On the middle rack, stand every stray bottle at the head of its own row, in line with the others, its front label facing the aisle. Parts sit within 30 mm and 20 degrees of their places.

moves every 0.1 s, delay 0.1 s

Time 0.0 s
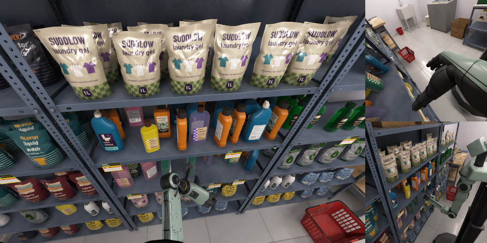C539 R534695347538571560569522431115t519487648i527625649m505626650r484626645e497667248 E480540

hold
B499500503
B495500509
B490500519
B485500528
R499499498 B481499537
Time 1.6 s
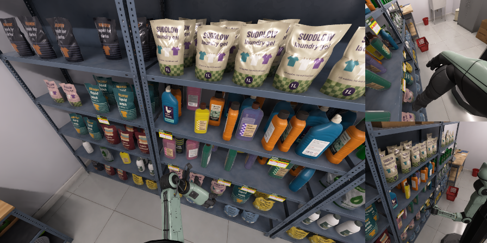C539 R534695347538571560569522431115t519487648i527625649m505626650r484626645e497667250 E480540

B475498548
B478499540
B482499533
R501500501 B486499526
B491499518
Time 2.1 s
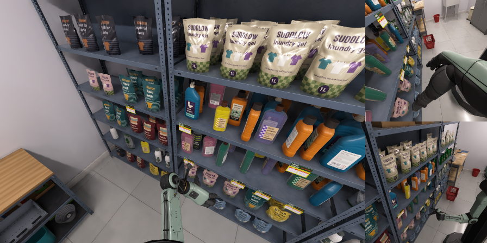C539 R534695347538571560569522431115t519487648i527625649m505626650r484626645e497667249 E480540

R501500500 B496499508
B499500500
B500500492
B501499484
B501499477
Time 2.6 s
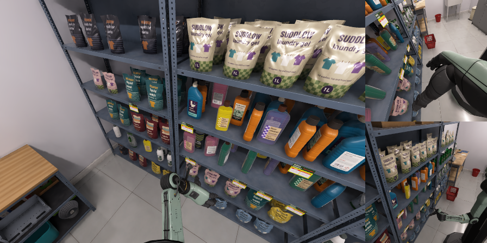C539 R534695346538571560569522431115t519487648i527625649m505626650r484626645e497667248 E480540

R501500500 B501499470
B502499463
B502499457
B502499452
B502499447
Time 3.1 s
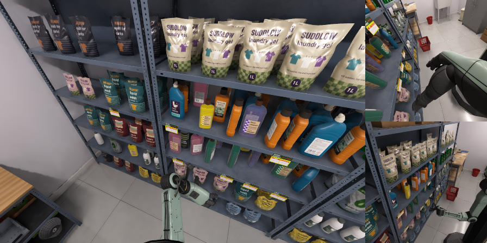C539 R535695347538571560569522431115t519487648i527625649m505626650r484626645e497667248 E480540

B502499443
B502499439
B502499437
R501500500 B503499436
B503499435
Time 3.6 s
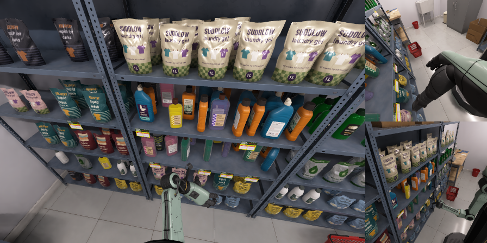C539 R535695347538571560569522431115t519487648i527625649m505626650r484626645e497667248 E480540

B502499435
B502499436
B502499437
B502499440
B501499443
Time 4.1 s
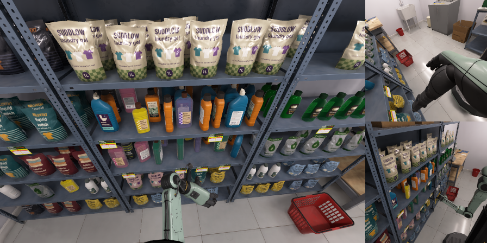C539 R535695347538571560569522431115t519487648i527625649m505626650r484626645e497667248 E480540

B501499448
B501499453
B501499458
R499500500 B501499465
B501499471
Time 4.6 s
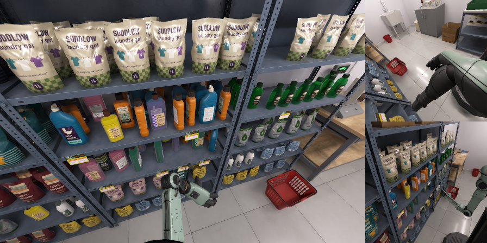C539 R535695347537571560569522431115t519487648i527625649m505626650r484626645e497667248 E480540

R499500500 B501499479
B500499486
R499500500 B499499493
hold
hold
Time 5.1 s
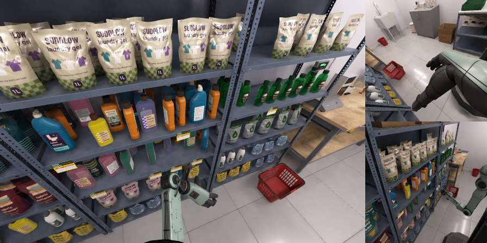C539 R534695347538571560569522431115t519487648i527625649m505626650r484626645e497667248 E480540

hold
hold
B500500500 E504498
E523491
E550480
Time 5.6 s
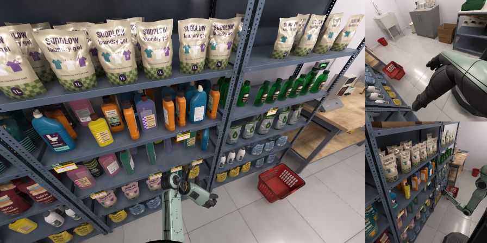C539 R536696346538571559568522430115t519487648i527625649m505626650r484626645e497667248 E480539

E571472
E573471
E553479
hold
hold
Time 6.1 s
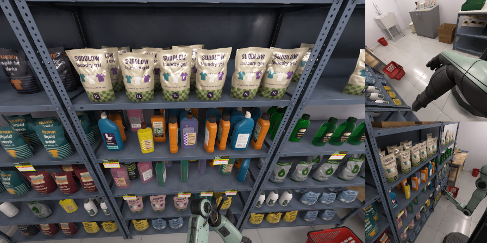C532 R571698328555571544542522412115t519487648i527625649m505626650r484626645e504670247 E499532

hold
hold
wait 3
R500502500
R500505500e500505500
R500509500e500511500
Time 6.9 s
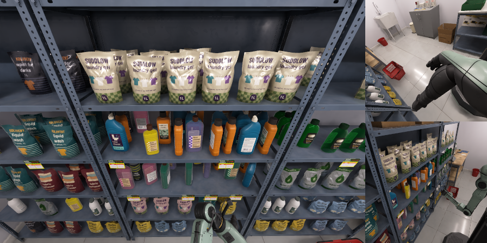C531 R574699326556571543540522411115t519487648i527625649m505626650r484626645e504670247 E500531

R500513500e500515500
R500517500e500518500
R500521500e500520500
R500524500e500521499
R500526500e500521499
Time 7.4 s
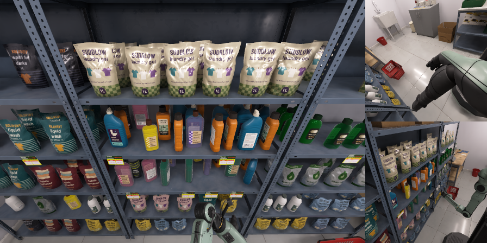C531 R574699326556571543540522411115t519487648i527625649m505626650r484626645e504669247 E500531

R500523500e500521500
R500521500e500521500
R500520500e500521500
R500521500e500520500
R500519500e500520500
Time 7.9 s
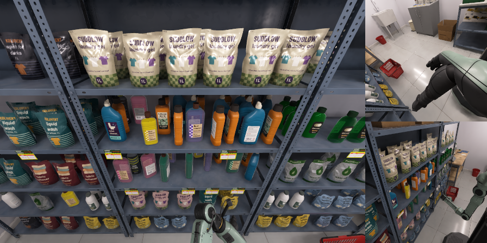C531 R574700327556571543540522411115t519487648i527625649m505626650r484626645e504669247 E500531

R499519500e500520500
R499519500e500520500
R500521500e500520500
R500520500e500520500
R500520499e500520500
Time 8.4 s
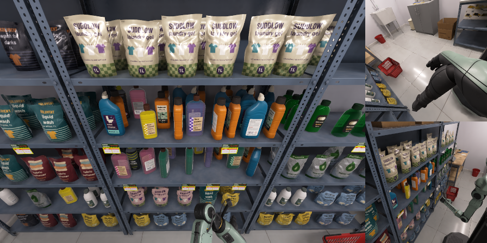C531 R574700327556571543540522411115t519487648i527625649m505626650r484626645e504669247 E500531

R500519500e500520500
R500520500e500520500
R500520500e500520500
R500520500e500520500
R500520500e500520500
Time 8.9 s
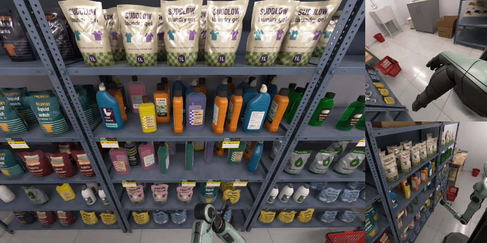C531 R573700326556571543540522411115t519487648i527625649m505626650r484626645e504669247 E500531

R500518500e500520500
R500519500e500520500
R500520500e500520500
R500520500e500520500
R500520500e500520500
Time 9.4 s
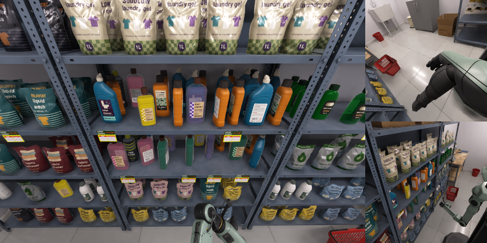C531 R574700326556571543540522411115t519487648i527625649m505626650r484626645e504669247 E500531

R500520500e500520500
R500519500e500520500
R500518500e500520500
R500515500e500520501
R500511500e500517501
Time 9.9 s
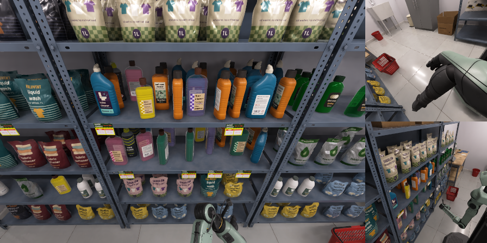C531 R574700326556571543540522411115t519487648i527625649m505626650r484626645e504669247 E500531

R500507500e500510501
R500503500
hold
R500501500
hold
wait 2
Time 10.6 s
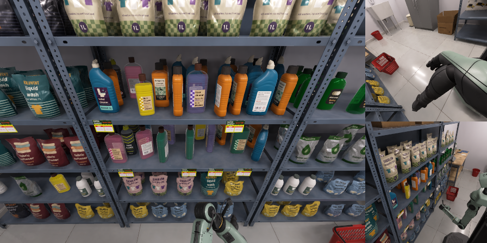C531 R574699326556571543540522411115t519487648i527625649m505626650r484626645e504670247 E500531

Rr500499500
Ri501500500m501500500r500479501
Ri503500500m502500500r500444487
Rm503500500r502427452
Rr503449440
Rr503479454
Rr501497481
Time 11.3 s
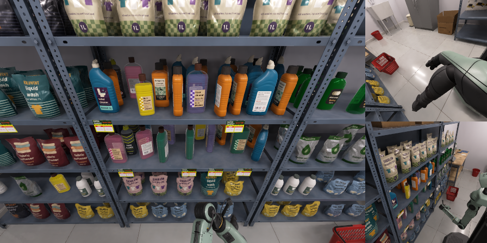C531 R574699326556571543540522411115t519487647i530625649m508626650r486551603e504670247 E500531

Rr500499492
Rt500501500i500496501m500499500r500500495
R501498502500499500500t500505501i500493501m500495500
R502494505499497500500t500508501i500490501m500492500
R503485510499494499500t500510501i501490500m500490500
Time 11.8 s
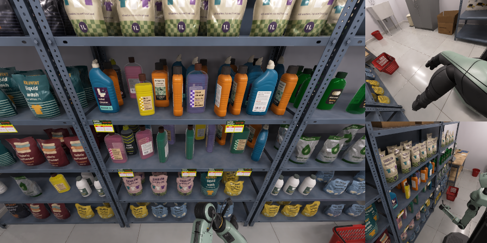C531 R574698327556571543541522411115t520489648i530621650m508624650r487548580e504670247 E500531

R505476516498491498500t500510500i501490499m500489500
R507468521497487498500t500510500i500490500m500489500
R508462524496484497500t500510500i500490500m500489500
R507458525496483496500t500511500i500490500m500489500
R506458525496483496500t500511500i500489500m500489500
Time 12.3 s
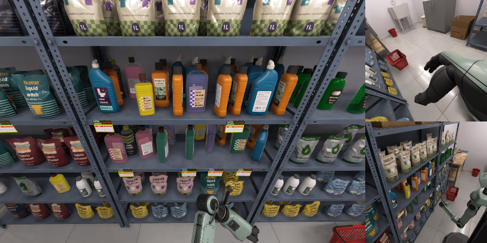C531 R576684337548572550559516421082t520504649i531604650m508607650r487548580e506670253 E500531

R505459524496483495500t500511500i500495500m500489500
R504459522496483495500t500509500i500495500m500495500
R502460520496483495500t500503500i500497500m500495500
R500460520496483494500t500502500
R499461519497484493500t500504500i500497500m500496500r500501499
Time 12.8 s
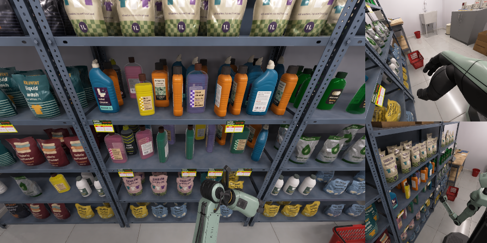C531 R578660350536573558583504444056t520519649i531593650m508594650r487548580e509668263 E500531

R498462518497484493500t499500500i500499500m500499500
R498462517497483492500t500501500
R497463515497484492500t500499500i500501500m500501500
R495464514497484492500r500500501
R494465514497484491500
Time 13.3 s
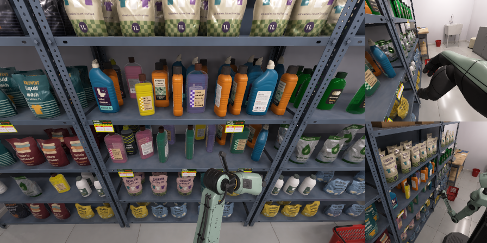C531 R577639360527573563595489473052t519520649i531592650m508592650r487549579e513665272 E500531

R494466514497485490500
R493466513498485490500
R492467512498485490500
R492468510498486489500
R491468510498486489500
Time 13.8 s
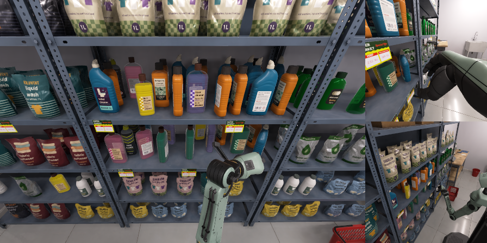C531 R573619368521573565595470503053t519520649i531592650m508592650r487549580e517661281 E500531

R490468510499486489500
R490469509499486488500
R489470508499487487500
R488471507499487487500
R488472507499487487500
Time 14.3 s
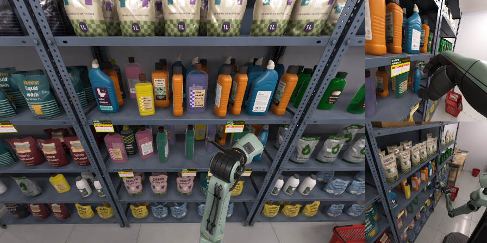C531 R567602373520570568581449528053t519520649i531592650m508592650r487549580e520657288 E500531

R488472507500488487500
R488472506500488486500
R487473505500489486500
R487474505500489486500
R486474505500489486500
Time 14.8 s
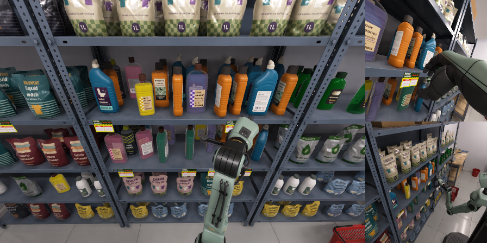C531 R560586377523566572557431545053t519520649i531592650m508592650r487549580e524652294 E500531

R486475504500489485500
R486476503501489485500
R486477503501490485500
R486477502501490485500
R486478502501490485500
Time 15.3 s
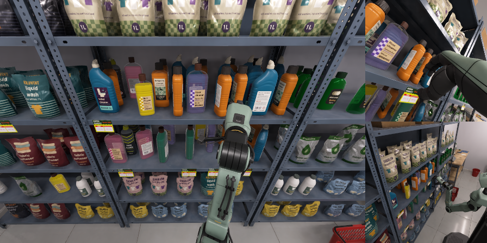C531 R553572379526559577524419554053t519520649i531592650m508592650r487549580e528646301 E500531

R486479502501491485500
R486480502501491485500
R486480502501491485500
R486481502502491484500
R486482501502491484500
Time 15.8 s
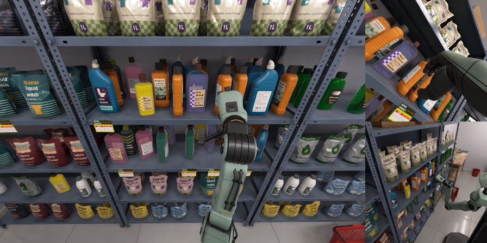C531 R545559381529549582489417554053t519520649i531592650m508592650r487549580e532640306 E500531

R486482501502491484500
R486483501502492484500
R487483500503492484500
R487484500503492485500
R488485501502492485500
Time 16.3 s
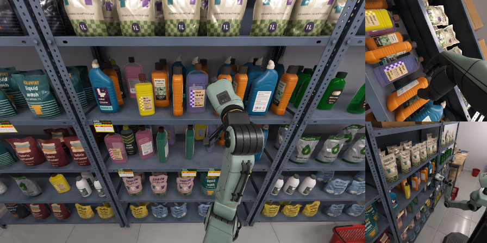C531 R537549381529536589455424546053t519520649i531592650m508592650r487549580e535634310 E500531

R488486501502492484500
R488486501503492484500
R488487501504492484500
R489487501504492484500
R491488501503492484500
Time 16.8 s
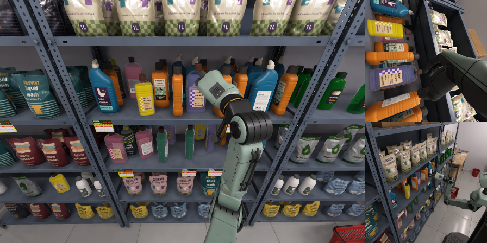C531 R530540382525523594427440534053t519520649i531592650m508592650r487549580e539627315 E500531

R491489501503492484500
R492489502504493484500
R492490502504493484500
R493490502504492484500
R494490503504492484500
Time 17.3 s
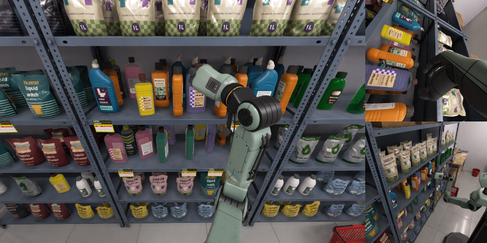C531 R524533383516509598408465519053t519520649i531592650m508592650r487549580e543620318 E500531

R496491503504492485500
R496493503504493485500
R497494503504494487500
R498494503503495489500
R500497502502496493500
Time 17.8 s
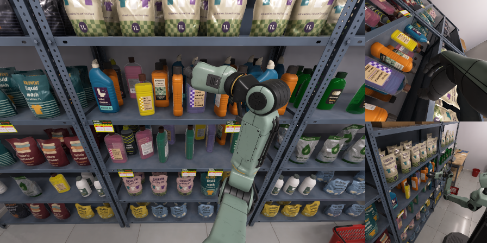C531 R521528385503498600400492503053t519520649i531592650m508592650r487549580e547612320 E500531

R500499502501498497500
R500499501500499499500
hold
R499500500500500500500
R500500500
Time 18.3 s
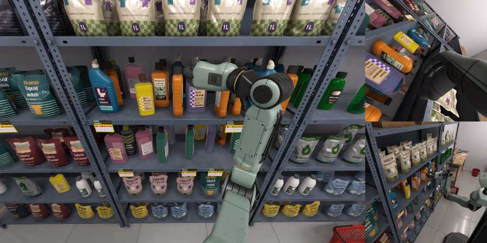C531 R521527386499496600400500499053t519520649i531592650m508592650r487549580e548610321 E500531

R500500500
R500500502
R499501506500501499500
R499502513
R498503521500501500500
R498504529500502500500
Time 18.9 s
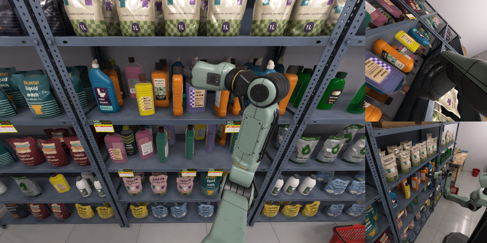C531 R521528389500496600400500500053t519520649i531592650m508592650r487549580e546610322 E500531

R498504534500503500500
R498504531
R498504525501502500500
R500502516
R500501508500501500500
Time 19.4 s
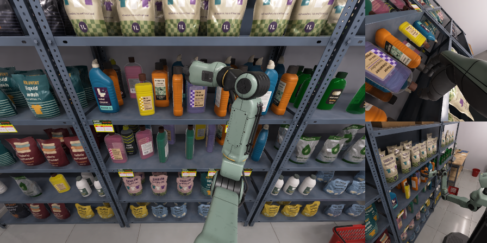C531 R520530405504496600400500504053t519520649i531592650m508592650r487549580e540610325 E500531

R500500503
hold
hold
R500500503
R500500507
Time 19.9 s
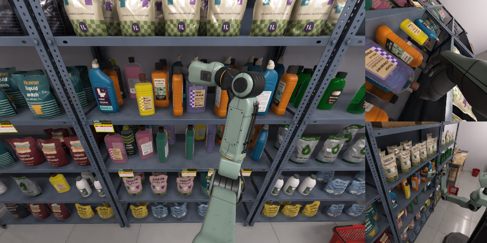C531 R520530408505496600400500505053t519520649i531592650m508592650r487549580e538609326 E500531

R500501514500501500500
R500502520
R499502525500502500500
R499501527500503500500t500502500i500498500m500498500
R499500524501503500500t500505500i500494500m500495500
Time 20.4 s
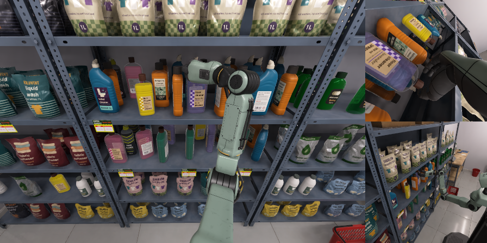C531 R520531417506496600400500506053t519520649i531592650m508592650r487549580e536608328 E500531

R500499519501503500500t500509500i500491500m500491500
R500499513500503500500t500511500i500490500m500490500
R500499507500502500500t500511500i500489500m500489500
R500499503t500511500i500494500m500495500
Rt500498500i500494500m500495500
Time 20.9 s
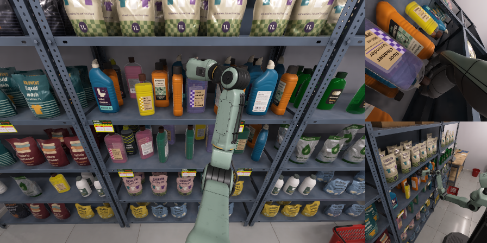C531 R520531426511496599401500511030t520531649i531580650m508580650r487549580e532605330 E500531

Rt500505499i499496499m500497499r500500499
Rt501516495i499491497m500492496r500500497
Rt502529491i498488496m499489495r500500496
Rt503530490i498487496m499488495
Rt503530490i498486496m499486495r500500497
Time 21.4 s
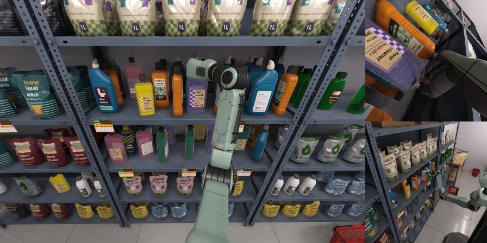C531 R520531426512496599401500512025t520533649i531577650m508577649r487549577e532605330 E500531

R499496500r500500497
R499492500r500500497
R499490498t502529490i498485495r500500497
R499489494r500501497
R500491488
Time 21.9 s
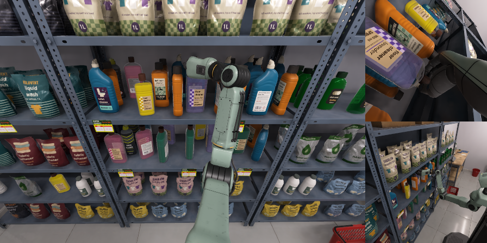C531 R520529426511496599401500511025t522533649i531578650m508577650r487549573e532603330 E500531

R501493484t499529490r500501497
R502495480
R502496476t499529490r500501497
R502497471
R502497467
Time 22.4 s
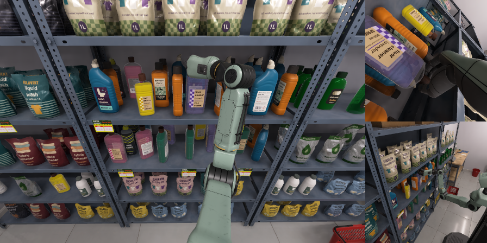C531 R521527418511496599401500511025t522533649i531578650m508577650r487550569e535605329 E500531

R502498464
R502499462
R502500463t498529490r500501500
R503501465
R504504469
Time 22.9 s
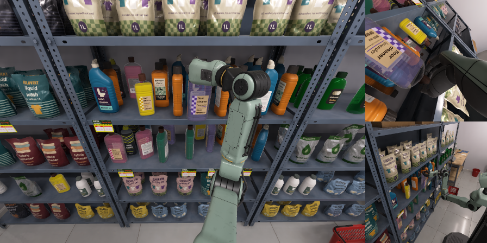C531 R522528398512495599401500512025t522533649i531578650m508577650r487551567e540610325 E500531

R505506473
R505510477500501500500
R506514480
R506519484
R508522488t497528490
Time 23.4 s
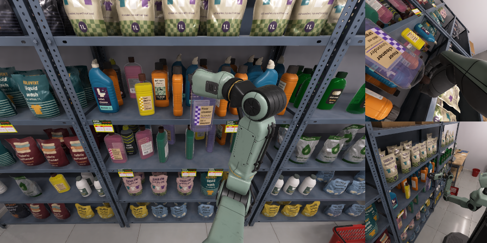C531 R524534384512496599401500513025t521534649i531577650m508577650r487552567e545617318 E500531

R509526492500501500500
R509529494
R509532497500501500500
R510534499500502500500
R511535499
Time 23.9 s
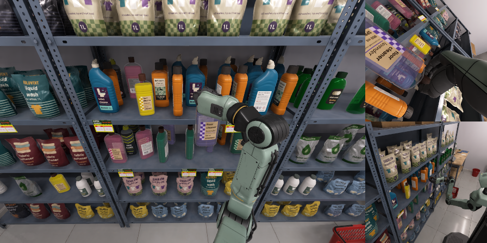C531 R529550380514496599401500514025t520533648i531577650m508577650r487552567e545632307 E500531

R510535500500501500500
R510536501500501500500
R510536502500502500500
R510536504
R509536505499502500500
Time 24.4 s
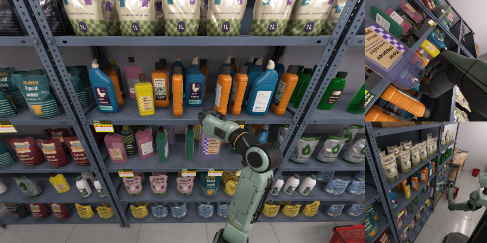C531 R535571381517495598401500517025t520533648i531577650m508577650r487552567e538648292 E500531

R509536505
R509535506500501500500
R509535507500502500500
R509534508
R509532510500501500500
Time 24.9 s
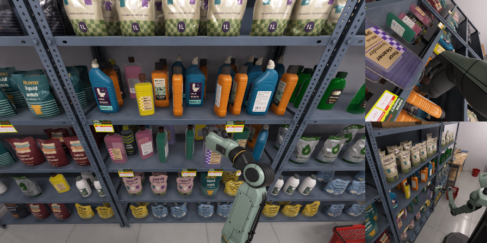C531 R541593385520496598402500520025t520533648i531577650m508577650r487552567e530658280 E500531

R509530512500502500500
R509527515
R509523517
R509519519
R509515522500501500500
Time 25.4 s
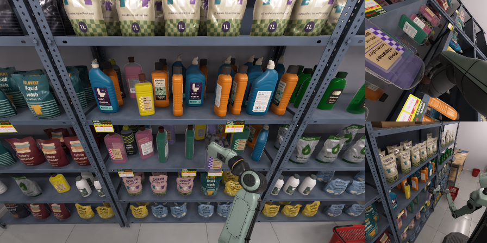C531 R547610393522496598402500522025t520533648i531577650m508577650r487552567e527661275 E500531

R509511524
R509507526
R509504527
R509501526
R507499522
